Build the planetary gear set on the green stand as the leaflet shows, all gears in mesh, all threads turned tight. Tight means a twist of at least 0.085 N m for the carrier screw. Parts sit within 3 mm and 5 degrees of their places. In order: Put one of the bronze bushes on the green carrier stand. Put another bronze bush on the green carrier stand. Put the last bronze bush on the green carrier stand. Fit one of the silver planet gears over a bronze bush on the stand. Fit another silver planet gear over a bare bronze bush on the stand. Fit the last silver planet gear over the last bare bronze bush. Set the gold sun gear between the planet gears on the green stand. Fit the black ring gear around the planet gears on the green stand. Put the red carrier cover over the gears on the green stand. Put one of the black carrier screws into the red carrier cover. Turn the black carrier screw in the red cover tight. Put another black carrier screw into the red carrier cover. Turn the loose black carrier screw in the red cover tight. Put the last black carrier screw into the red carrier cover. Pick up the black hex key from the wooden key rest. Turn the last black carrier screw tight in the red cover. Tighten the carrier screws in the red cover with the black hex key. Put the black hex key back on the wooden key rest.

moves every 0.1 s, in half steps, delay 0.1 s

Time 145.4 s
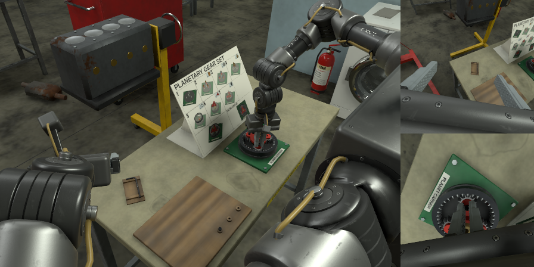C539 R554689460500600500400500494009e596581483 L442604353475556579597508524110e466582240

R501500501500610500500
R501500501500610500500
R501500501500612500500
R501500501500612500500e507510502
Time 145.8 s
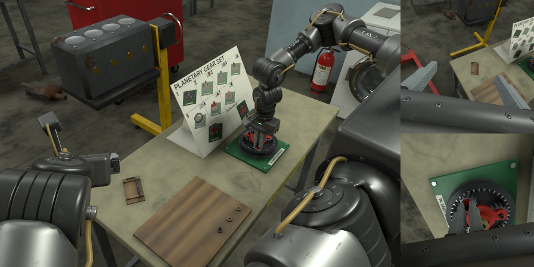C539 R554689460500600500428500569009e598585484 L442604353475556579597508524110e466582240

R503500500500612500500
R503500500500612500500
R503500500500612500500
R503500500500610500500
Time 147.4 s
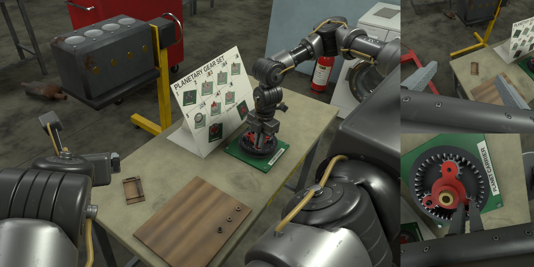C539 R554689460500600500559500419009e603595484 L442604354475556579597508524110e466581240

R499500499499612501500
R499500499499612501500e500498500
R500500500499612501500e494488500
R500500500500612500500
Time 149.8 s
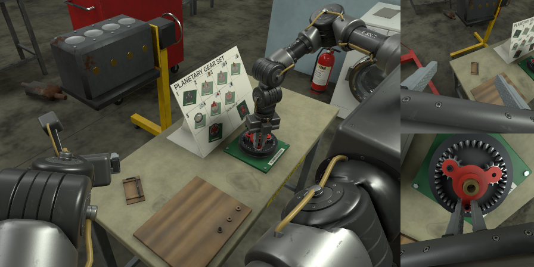C539 R554689460501600500594499533015e598586484 L442604353475556579597508524110e466581240

R501500501500388500500
R500500500500388500500e500498500
R500498500500390500500
R500498500500388500500
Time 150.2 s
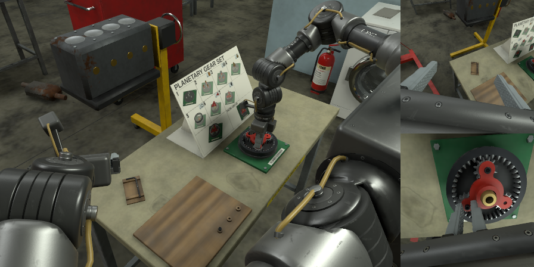C539 R554689460500600500540500592015e597583483 L442604353476556579597508524110e466581240

R500498500499388501500e501498499
R501502499500388500500
R503502500500388500500e501500499
R500500500500388500500e507506502
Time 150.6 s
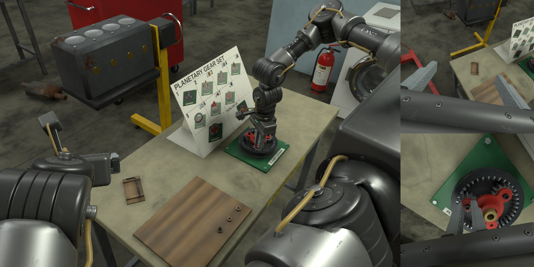C539 R554689460500600500459500591015e597582483 L442604353475556579597508524110e466581240

R500500500500390500500
R500500500500390500500
R500498500500388500500
R500500500500388500500
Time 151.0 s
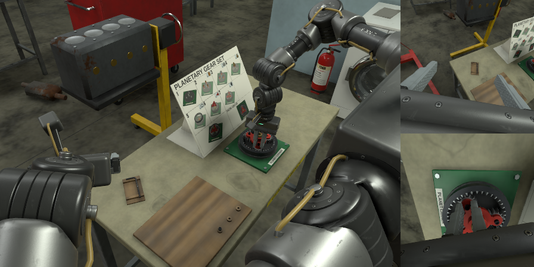C539 R554689460500600500405500532015e596582483 L442604354475556579597508524110e467581240

R500500500500394500500
R500498500500434500500
R500498500500476500500
R500500500
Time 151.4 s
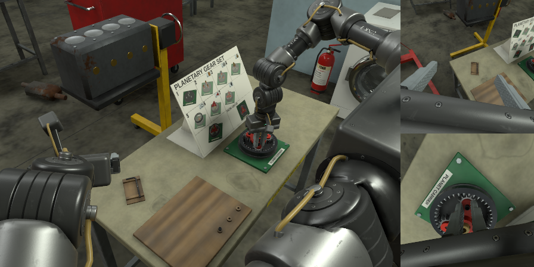C539 R554689460500600500404500472015e595579483 L442604353475556579597508524110e466581240

R500500500500500500485
hold
hold
hold
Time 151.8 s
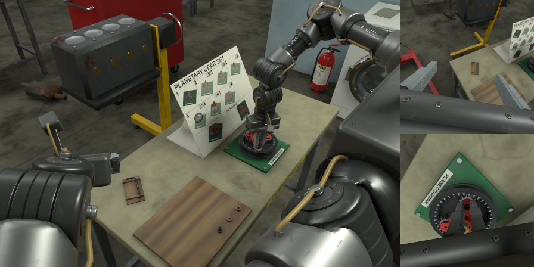C539 R554689460500600500404500471009e595579483 L442604353475556579597508524110e466581240

hold
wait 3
R500500500500546500500
R500500500500592500500e507512505
R500500500500610500500
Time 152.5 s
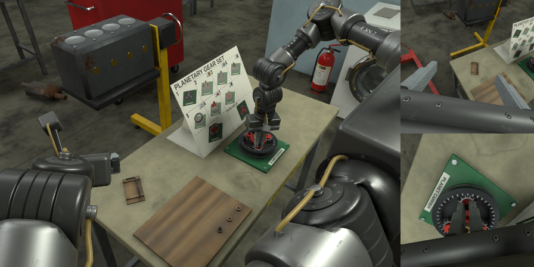C539 R554689460500600500400500494009e595580483 L442604353475556579597508524110e466581240

R500500500500612500500
R501500501500612500500
R501500501500610500500e511516503
R503500500500612500500
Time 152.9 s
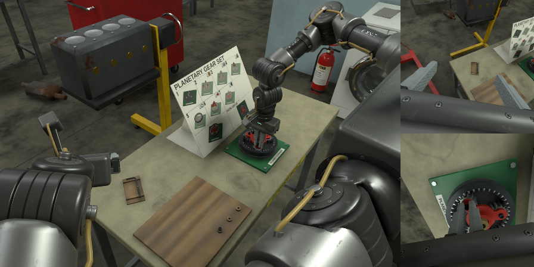C539 R554689460500600500428500570009e597584484 L442604353475556579597508524110e466581240

R501500499500612500500e507514502
R501500499500612500500
R501500499500610500500
R501500499500612500500
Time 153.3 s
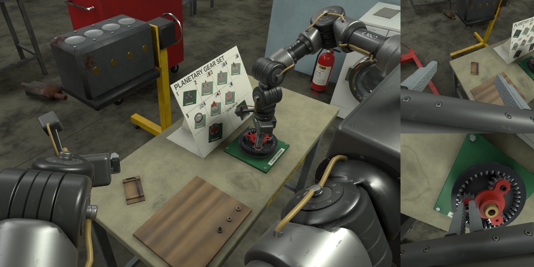C539 R554689460500600500503500600009e599587484 L442604354475556579597508524110e466581240

R501500499500612500500e507510502
R501500499500612500500
R501500499500612500500
R501500499500612500500
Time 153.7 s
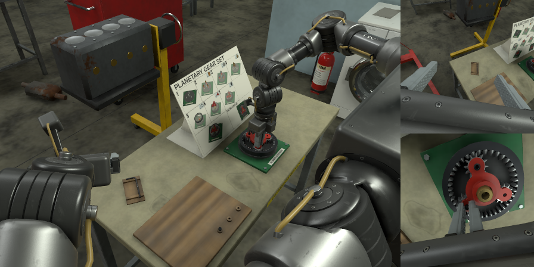C539 R554689460500600500576500565009e601590484 L442604354475556579597508524110e466581240

R501500499500612500500
R501500499500610500500
R501500499500610500500e506510500
R501500499499612501500e503502500
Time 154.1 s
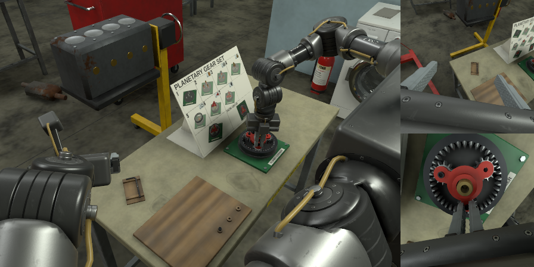C539 R554689460500600500599500488009e603595484 L442604354475556579597508524110e466581240

R501500499499612501500e497492500
R501500499500612500500
R501500499499612499500
R501500499500612500500e497496500
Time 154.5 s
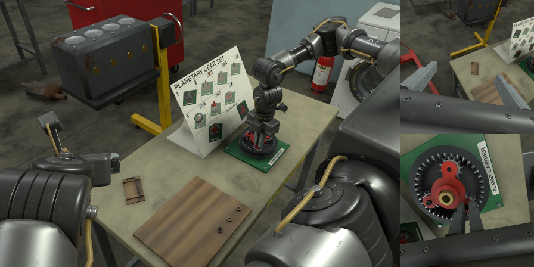C539 R554689460500600500558500419009e603594484 L442604353475556579597508524110e466581240

R500500500500612500500
R500500500500610500500e500502500
R500500500499612501500
R500500500499612501500
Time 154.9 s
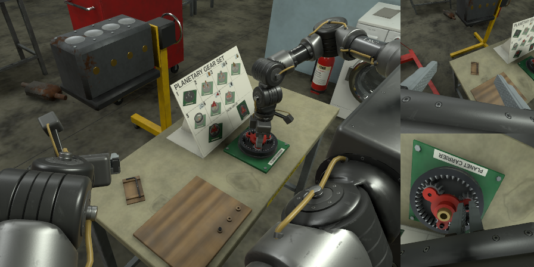C539 R554689460500600500480500402009e603595484 L442604353475556579597508524110e466581240

R500500500500604500510
R500500500500564500506
R500500500500524500500
hold
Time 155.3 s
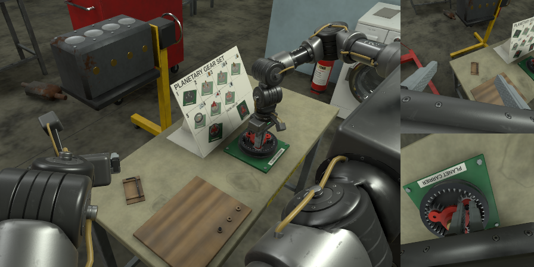C539 R554689460500600500428500431015e604598484 L442604353475556579597508524110e466581240

R500500500500492500500e499492501
R500500500500454500500e496486501
R500500500500412500500
R500500500500392500500
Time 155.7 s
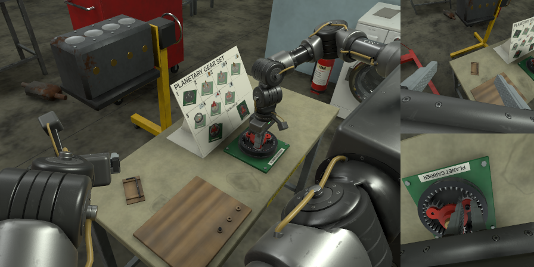C539 R554689460500600500445500416015e604597484 L442604354475556579597508524110e466581240

R501500499500388500500
R500498500500388500500e493480501
R500500500500388500500
R500500500500388500500
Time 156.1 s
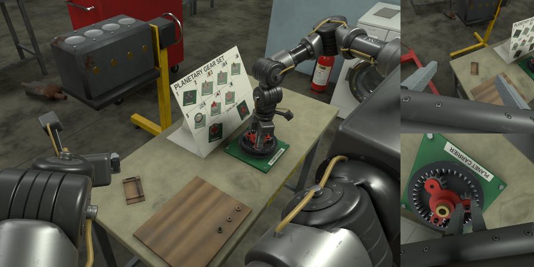C539 R554689460500600500524500403015e603594484 L442604354475556579597508524110e466581240

R501500499500388500500
R500498500500388500500e492480500
R500498500500390500500
R500500500500388500500
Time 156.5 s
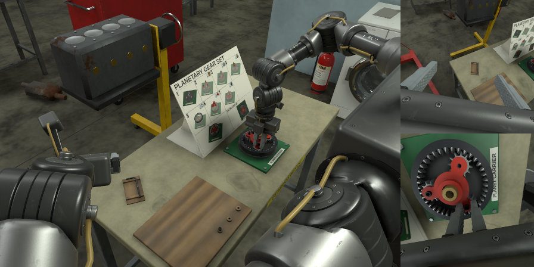C539 R554689460500600500588500453015e601591484 L442604354475556579597508524110e466581240

R500500500500388500500e490484498
R500500500500390500500
R500500500500388500500
R500500500500390500500e490478498
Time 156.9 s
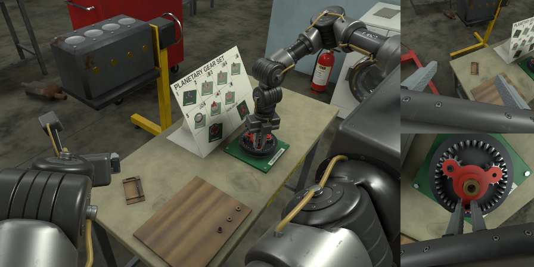C539 R554689460500600500594500533015e599587484 L442604353475556579597508524110e466581240

R501498501500388500500
R500498500500388500500
R500500500500388500500
R500500500500390500500e501498499
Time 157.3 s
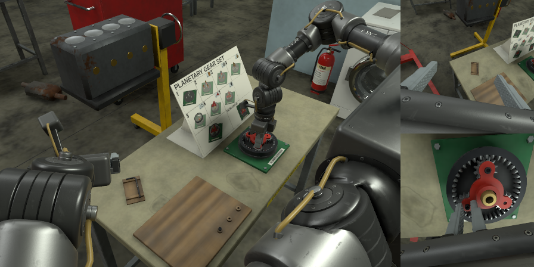C539 R554689460500600500539500592015e597583483 L442604353475556579597508524110e466582240

R500500500500390500500
R503500500500390500500
R500498500500388500500e507504502
R500500500500388500500
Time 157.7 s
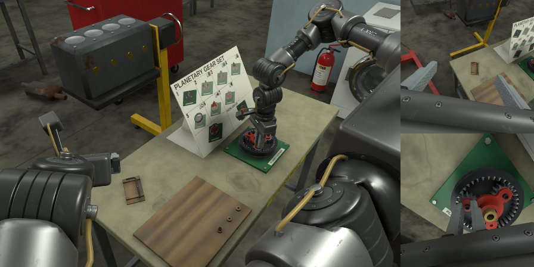C539 R554689460500600500459500591015e596582483 L442604353475556579597508524110e466581240

R500500500500388500500
R500498500500388500500e500500500 Le500498500
R501500499500390500500
R501500501500390500500
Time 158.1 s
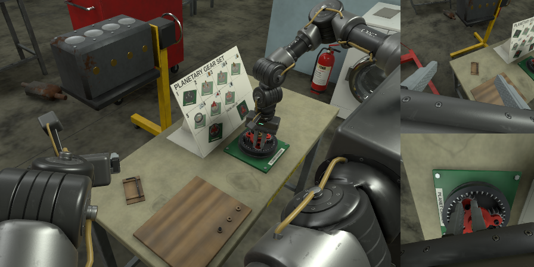C539 R554689460500600500405500531015e597583483 L442604353475556579597508524110e466582240

R500500500500394500500
R500500500500434500500
R500500500500476500500
hold
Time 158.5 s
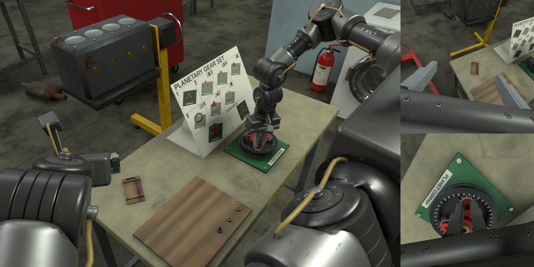C539 R554689460500600500404500472015e596581483 L442604353475556579597508524110e466582240

R500500500500500500486
hold
hold
hold
